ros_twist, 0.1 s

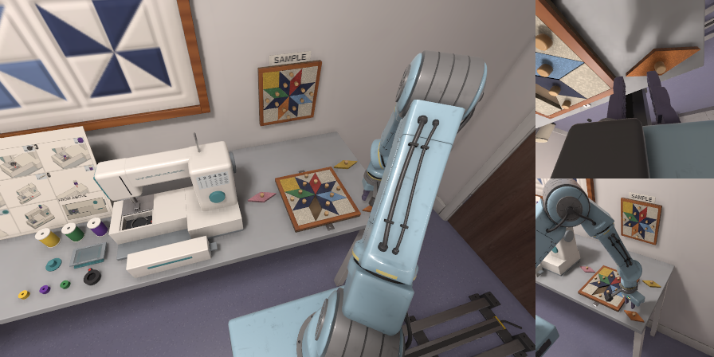R 427 -293 54, 0 1 -100, -31 -95 -1, 27. Camera 16 163 717, 65 -18 -74, -27 -96 0

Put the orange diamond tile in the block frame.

twist: {linear: {x: -0.050, y: -0.070, z: -0.019}, angular: {x: -0.07, y: 0.02, z: -0.12}}
gripper: {position: 0.027}
